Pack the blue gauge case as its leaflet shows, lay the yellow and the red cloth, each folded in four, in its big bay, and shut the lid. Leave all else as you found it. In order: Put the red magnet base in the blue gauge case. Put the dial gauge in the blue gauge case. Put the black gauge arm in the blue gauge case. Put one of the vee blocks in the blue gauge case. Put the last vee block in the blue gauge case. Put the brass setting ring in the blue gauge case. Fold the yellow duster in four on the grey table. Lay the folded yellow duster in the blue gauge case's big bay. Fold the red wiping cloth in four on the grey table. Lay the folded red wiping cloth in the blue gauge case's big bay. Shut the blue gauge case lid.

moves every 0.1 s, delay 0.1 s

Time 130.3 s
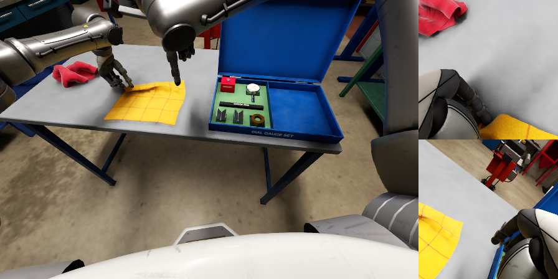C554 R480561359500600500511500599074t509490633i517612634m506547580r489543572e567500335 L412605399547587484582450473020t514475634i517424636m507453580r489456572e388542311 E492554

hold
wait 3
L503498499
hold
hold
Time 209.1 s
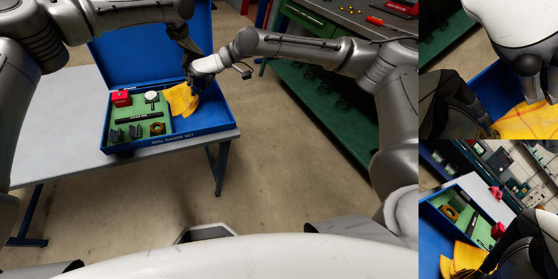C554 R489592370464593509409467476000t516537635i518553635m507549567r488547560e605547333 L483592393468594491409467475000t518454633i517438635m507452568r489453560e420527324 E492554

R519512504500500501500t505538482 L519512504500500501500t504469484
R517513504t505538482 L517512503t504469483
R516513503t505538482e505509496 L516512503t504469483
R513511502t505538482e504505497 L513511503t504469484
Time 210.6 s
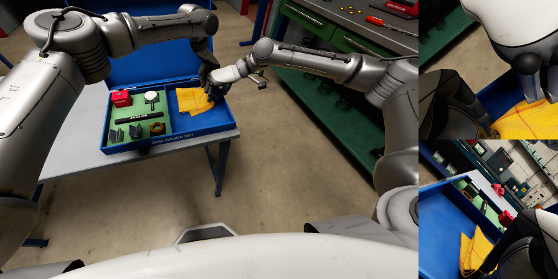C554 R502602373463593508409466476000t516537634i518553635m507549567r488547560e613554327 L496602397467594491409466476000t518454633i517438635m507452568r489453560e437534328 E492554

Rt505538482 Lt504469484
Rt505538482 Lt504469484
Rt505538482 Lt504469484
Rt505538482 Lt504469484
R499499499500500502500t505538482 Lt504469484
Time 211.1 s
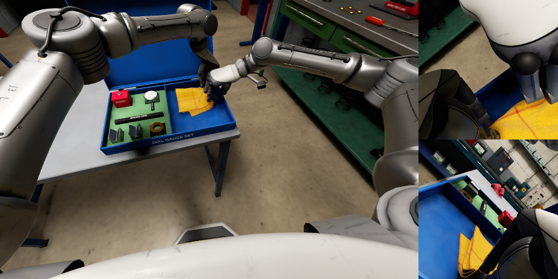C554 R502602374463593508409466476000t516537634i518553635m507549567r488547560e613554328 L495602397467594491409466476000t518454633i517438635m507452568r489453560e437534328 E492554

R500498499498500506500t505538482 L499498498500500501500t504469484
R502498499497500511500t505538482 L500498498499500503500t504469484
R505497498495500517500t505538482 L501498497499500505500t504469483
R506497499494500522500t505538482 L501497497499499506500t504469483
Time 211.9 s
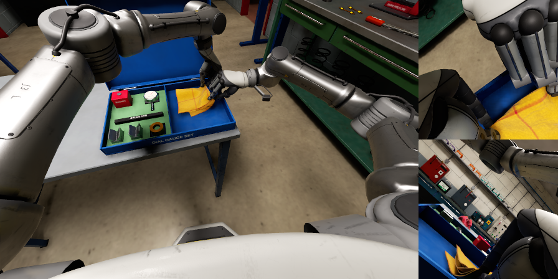C554 R504599373428569499432429482000t516537634i518553635m507549567r488547560e616578319 L496601396457589488414455477000t518454633i517439635m507452568r489453560e444534328 E492554

Rt505538482 Lt504469484
Rt505538482 Lt504469483
R499499498t505538482 Lt504469483
Rt505538482 L500499498t504469484
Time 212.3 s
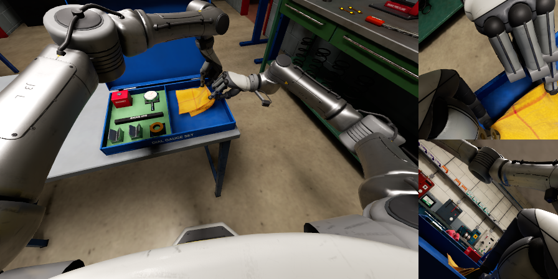C554 R504599373421561497440421484000t516537635i518553635m507549567r488547560e614588316 L496601396455588488415453477000t518454633i517439635m507452568r489453560e446533328 E492554

Rt505538482 Lt504469484
Rt505538482 Lt504469484
Rt505538482 Lt504469484
Rt505538482i508464478 Lt504469484i507532483
Rt503529488i505475486m500499503r501499502 Lt502479490i505523489m500500502r500501502
Rt501510496i501498497m500498508r501497507 Lt499498498i501506497m499500505r500501506
Rt499496500i497517502m500500509r500499507 Lt498512501i499494500m499503509r500503510
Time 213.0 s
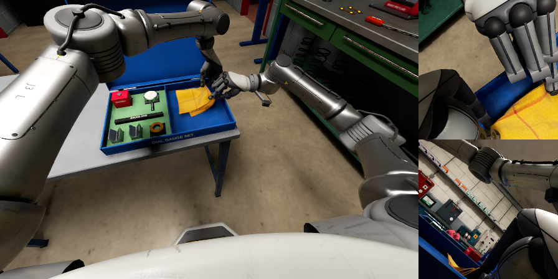C554 R504599373421561497440421484000t516537635i518553635m507548568r489546561e614588316 L496601396455588488415453477000t518454633i517438635m507452568r489454561e446533328 E492554

Rt499493500i498515500m500500507r500498507 Lt498515501i499491501m500501509
Rt498491501i498513500m500500502r500499505 Lt498514502i499490502m500500506
Rt499491500i500504499m499500502 Lt499506501i499496501m500500502
Rt499492501m499500502 Lt500501500m500500502
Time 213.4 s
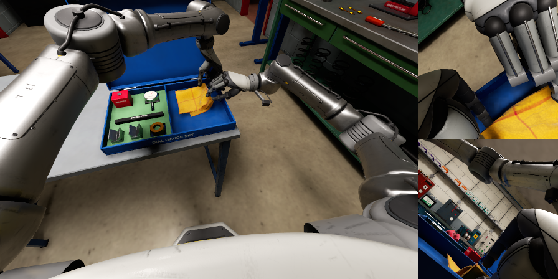C554 R504598373421561497440421484007t516536634i516569635m507547578r489543570e614588316 L496601396455588488415453477010t515468634i517430635m507453579r489457571e446533328 E492554

Rt499492501i500499500m500500502 Lt500499500i500501500
Rt499491501 Lt500499500
Rm500500501 Lt500499500
Rt499491501
hold
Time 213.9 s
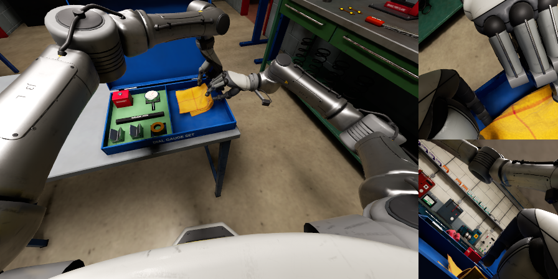C554 R504598373421561497440422484009t516534633i516570635m507547580r489543571e614587316 L496601396455588488415453477011t515469634i516430636m507453580r489457571e446533328 E492554

Rt499491501
R501501499t498491501
R503500499t498490501 L500497499
R506497499 L502492499
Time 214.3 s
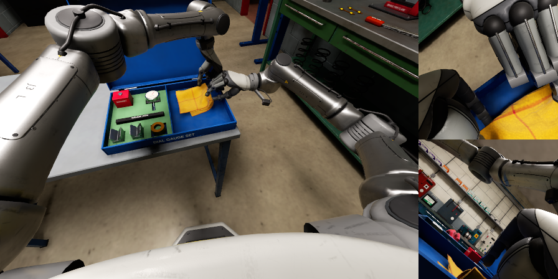C554 R504598373421561497440422484010t516532634i516570635m507547580r489543571e614587316 L496601396455588488415453477011t515469634i516430636m507453580r489457571e446533328 E492554

R508492499 L504486499
R509484498t499493501e501505497 L504479498
R508474496500500501500e502503497 L501471495
R506467494t501504500e505493500 L496464492
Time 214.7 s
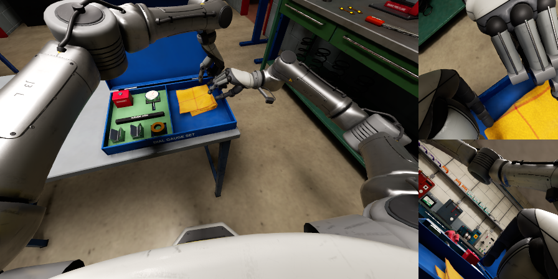C554 R507594373421561497440422484018t514524635i516570635m507547580r489543571e616587315 L498595396455588488415453477011t515469634i516430636m507453580r489457571e448531328 E492554

R505462493t501507499e507485502 L488460489
R506462494t501507499e508482502 L479462486
R511465496 L472466485
R514470498e505493499 L469470485e470480492
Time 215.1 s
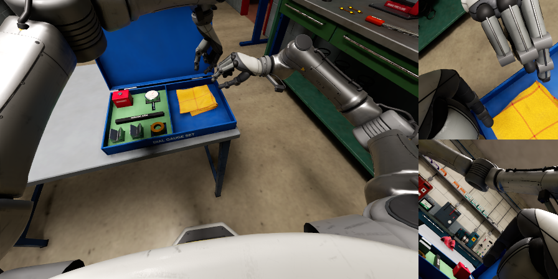C554 R511577371421561497440421484012t515530634i516570635m507547580r489543571e621579314 L492578391455588489415453477011t515469634i516430636m507453580r489457571e436518325 E492554

R515476499e501501499 L470476486e473483492
R513482499 L475482488
R509488499 L482488492
R504493499 L489493495
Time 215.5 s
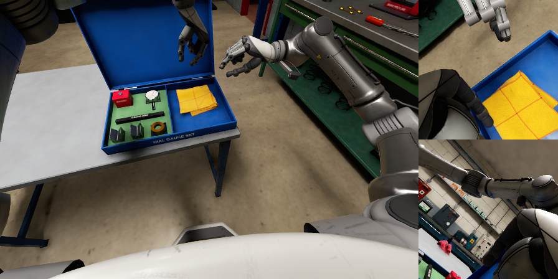C554 R516568371421561497440421484012t515531634i516570635m507547580r489543571e623579313 L481569387455588489415453477011t515469634i516430636m507453580r489457571e426512322 E492554

R501497499 L495497497
hold
hold
hold
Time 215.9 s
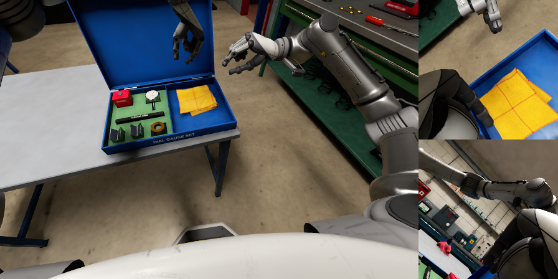C554 R518567371421561497441421484012t515531634i516570635m507547580r489543571e623578313 L479567386455588488415453477011t515469634i516430636m507453580r489457571e423511321 E492554

B500502499
B498507499
B497513498
B496519496
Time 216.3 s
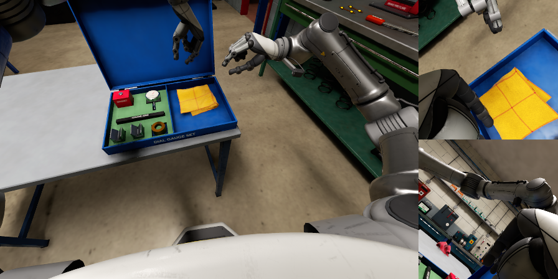C554 R518567371420560497441421484012t515531634i516570635m507547580r489543571e623578313 L478568385454588488415453477011t515469634i516430636m507453580r489457571e423511321 E492554

B495525495
R499499499 B493531495
B492536494
B491541492
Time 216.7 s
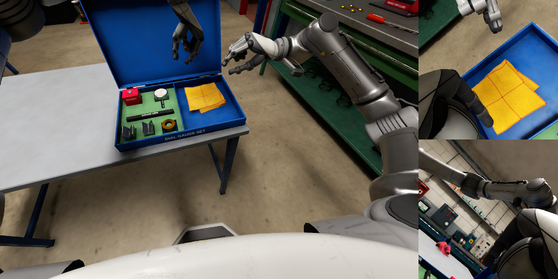C554 R517567371420561497441421484012t515531634i516570635m507547580r489543571e624578314 L478567386454588488415453477011t515469634i516430636m507453580r489457571e424511321 E492554

B490546491
B489550491
B489554490
B488558489
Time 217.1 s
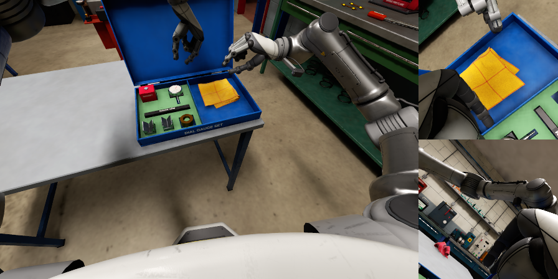C554 R518567371420561497441421484012t515531634i516570635m507547580r489543571e625578315 L478567386455588488415453477011t515469634i516430636m507453580r489457571e425511322 E492554

B487562489
B486564489
B486567488
B486569487
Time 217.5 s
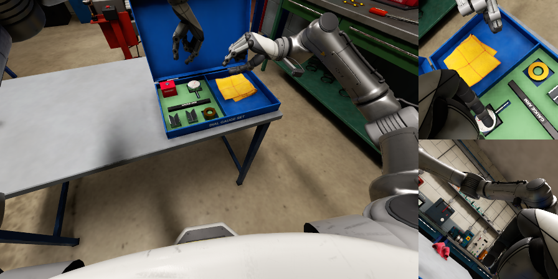C554 R518567371420561497441421484012t515531634i516570635m507547580r489543571e626578315 L478567386455588488415453477011t515469634i516430636m507453580r489457571e426511322 E492554

B485571487
B485571487
B485572487
B485572487
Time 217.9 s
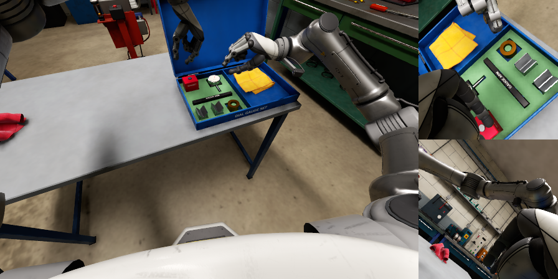C554 R518567371420561497441421484012t515531634i516570635m507547580r489543571e626578315 L478567386455588488415453477011t515469634i516430636m507453580r489457571e427511322 E492554

B485572487
B485570487
B486569487
B486567488
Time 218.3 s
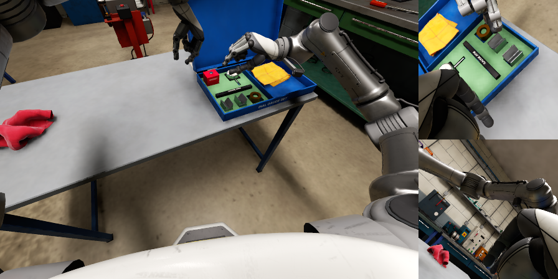C554 R518567371421561497441421484012t515531634i516570635m507547580r489543571e627578315 L479567386455588488415453477011t515469634i516430636m507453580r489457571e427511322 E492554

B486565488
B487562489
B488558489
B489554490
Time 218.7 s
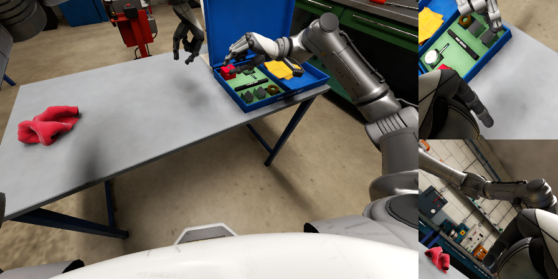C554 R518567371421561497441421484012t515531634i516570635m507547580r489543571e626578315 L479567386455588488415453477011t515469634i516430636m507453580r489457571e427511322 E492554

B489550491
B490545492
B491541492
B493536493
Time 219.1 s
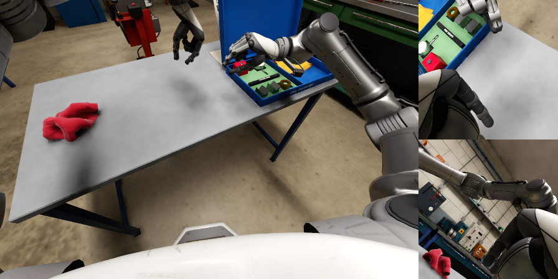C554 R518567371421561497440421484012t515531634i516570635m507547580r489543571e625578314 L479567386455588488415453477011t515469634i516430636m507453580r489457571e426511322 E492554

B494531494
B494525496
B495519497
B497513498
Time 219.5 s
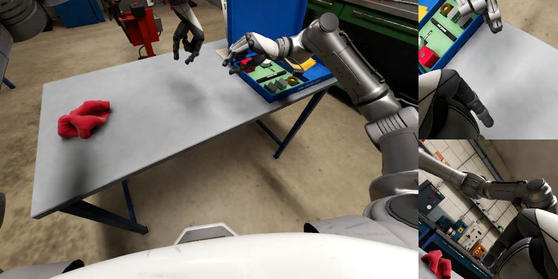C554 R518567371421561497440421484012t515531634i516570635m507547580r489543571e625578314 L479568386455588488415453477011t515469634i516430636m507453580r489457571e425511322 E492554

B499507498
hold
hold
hold
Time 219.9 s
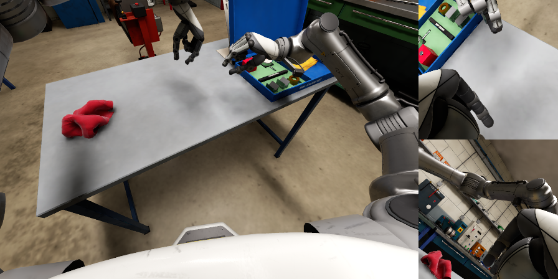C554 R518567371421561497441421484012t515531634i516570635m507547580r489543571e623578313 L479567386455588488415453477011t515469634i516430636m507453580r489457571e424511321 E492554

hold
hold
hold
hold
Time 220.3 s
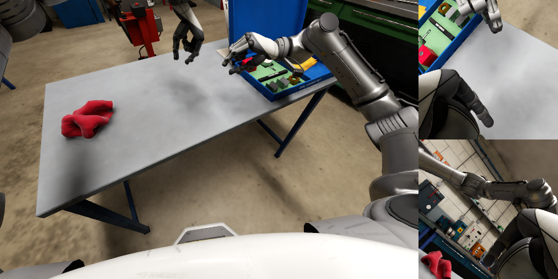C554 R518567371421561497441421484012t515531634i516570635m507547580r489543571e623578313 L479567386455588488415453477011t515469634i516430636m507453580r489457571e424511321 E492554

L494501498500500499500t500501500i500499500
L486502497499500499500t500503500i500497500
L475505496498500497500
L466508494497501496500
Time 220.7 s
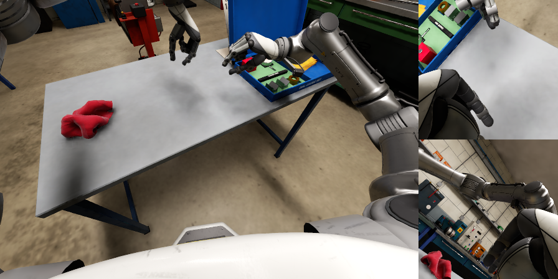C554 R518567371420561497441421484012t515531634i516570635m507547580r489543571e623578313 L475568385456589487414454478014t515470634i517428636m507453580r489457571e421512321 E492554

L456512493496501495500t500501500e468512494
L450513493495501495500e466513491
L447513493495501494500e466515490
L447514492495501494500e468516489
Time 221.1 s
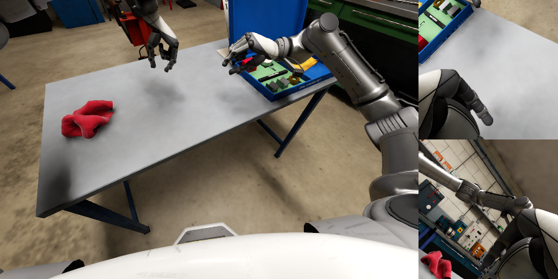C554 R518567371420561497441421484012t515531634i516570635m507547580r489543571e623578313 L456574383462591482411459482015t515472634i517427636m507453580r489457571e406516317 E492554

L447514493495501494500e472516489
L448513493495501495500e476516490
L448513493495501495500e479516490
L448514493495501495500e483516492
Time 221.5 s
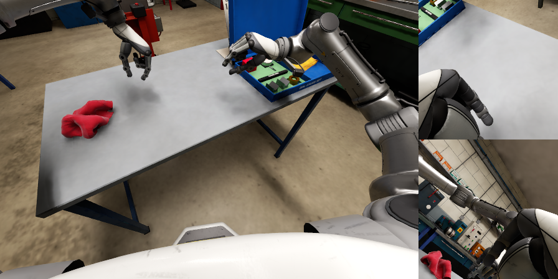C554 R518567371420561497441421484012t515531634i516570635m507547580r489543571e624578313 L434580379470592477407466486015t515472634i517427636m507453580r489457571e392522311 E492554

L447514493495501494500e486517494
L448514493495501495500e490516496
L449514493495501495500e494517499
L452515493495501495500e499516502
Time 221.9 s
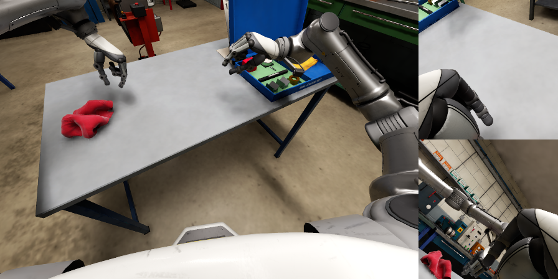C554 R518567371421561497440421484012t515531634i516570635m507547580r489543571e624578313 L411587377478593470404474489015t515472634i517427636m507453580r489457571e384528307 E492554

L460517494496500496500
L469518495497500498500
L481517496498501499500
L490516497
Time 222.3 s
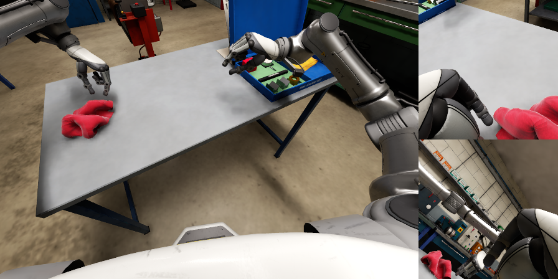C554 R518567371421561497440421484012t515531634i516570635m507547580r489543571e624578313 L395595374484592465402480491015t515472634i517427636m507453580r489457571e383536307 E492554

L497511498
L500507499
L501503499500500500500
hold
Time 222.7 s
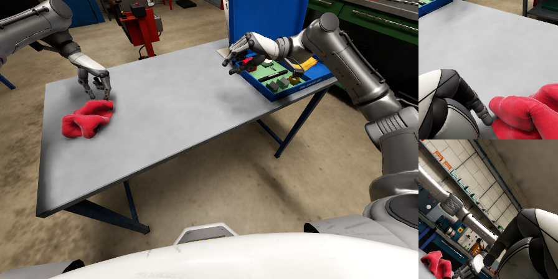C554 R518567371421561497440421484012t515531634i516570635m507547580r489543571e624578313 L394599374483592465403479492015t515472634i517427636m507453580r489457571e383538307 E492554

hold
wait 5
L501502497
L501506495
L500510493
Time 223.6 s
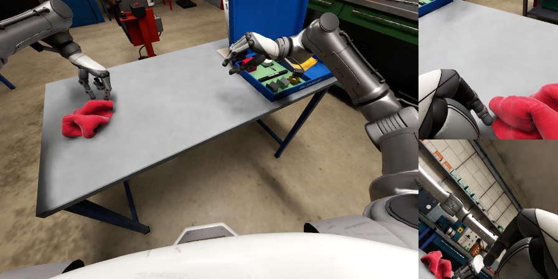C554 R518567371421561497441421484012t515531634i516570635m507547580r489543571e624578313 L394600374484592465402480492015t515472634i517427636m507453580r489457571e383539307 E492554

L500511492
L500510493
L501508495
L502506497
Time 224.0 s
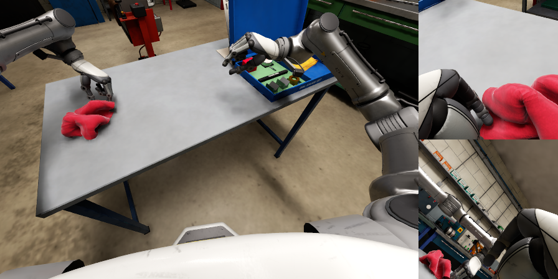C554 R518567371421561497440421484012t515531634i516570635m507547580r489543571e624578313 L394604372484592465403479492015t515472634i517427636m507453580r489457571e380541305 E492554

L501504498
L500502500502500500500
L500501502505501501500
L499500505508502501500
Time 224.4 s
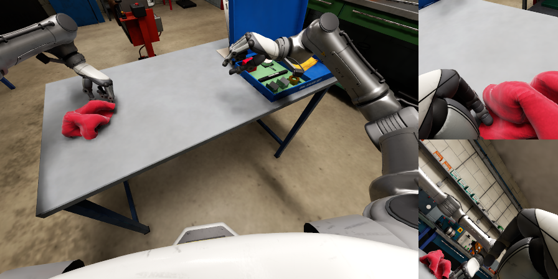C554 R518567371421561497440421484012t515531634i516570635m507547580r489543571e624578313 L394607371484592466402480492015t515472634i517428636m507453580r489457571e379542304 E492554

L498500508510502501500i499498500e497497497
L498500510512502501500e495496495
L498500510513503501500i499497500
L498500510513503501500
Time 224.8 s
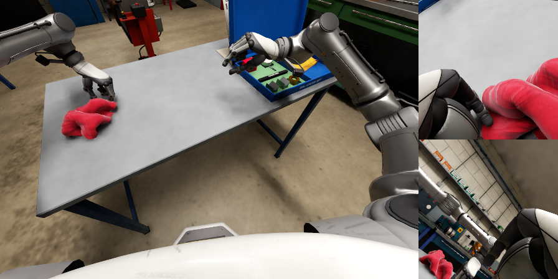C554 R518567371421561497441421484012t515531634i516570635m507547580r489543571e624578313 L394607376481596479403479492015t515472634i517429635m507453580r489457571e376540302 E492554

L498500510512503501500i499496501
L498500510512503501500
L497500510512502501500i499496501
L498498508511502501500i499496501
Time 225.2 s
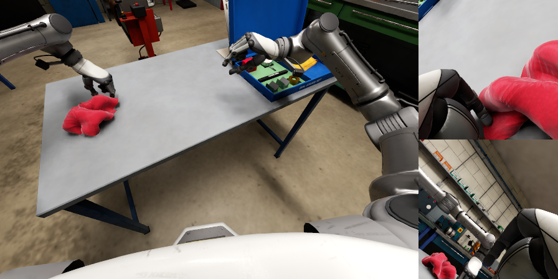C554 R518567371421561497441421484012t515531634i516570635m507547580r489543571e623578313 L393606381479598498402479492015t515472634i516428635m507453580r489457571e373540298 E492554

L498495507510502501500
L499488504i499497500
L500482501503500500500i500501500
L501482499i500502499e501491500
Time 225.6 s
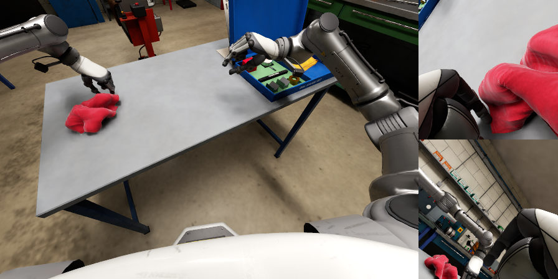C554 R518567371421561497440421484012t515531634i516570635m507547580r489543571e624578313 L392604385478597511403479492017t515472634i516424636m507453581r489457571e370539295 E492554

L501486498
L500492499
hold
hold
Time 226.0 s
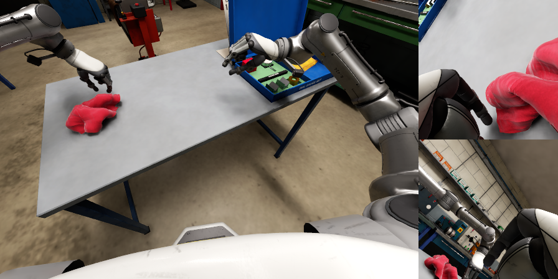C554 R518567371421561497441421484012t515531634i516570635m507547580r489543571e624578313 L392599385478597512403479491016t515472634i516426635m507453580r489457571e370536294 E492554

L501499499
Lt500499500i500501500
L501499498499498500500t500497500i500502500m500500499
L501500498499495498500t500492498i501506499m500500498r500500498
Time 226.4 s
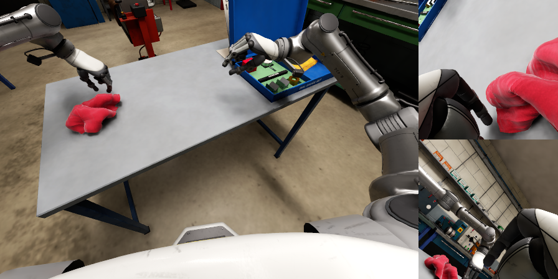C554 R518567371421561497440421484012t515531634i516570635m507547580r489543571e624578313 L392599385478597512403479491015t515471634i516427635m507453580r489457571e370536294 E492554

L501501498499490496500t500499500i501500500m499500500r500500501
L501502497499485495500t500503500i500499500r500500501
L502502495498481493500i499498501m500500501
L502502494497478492500
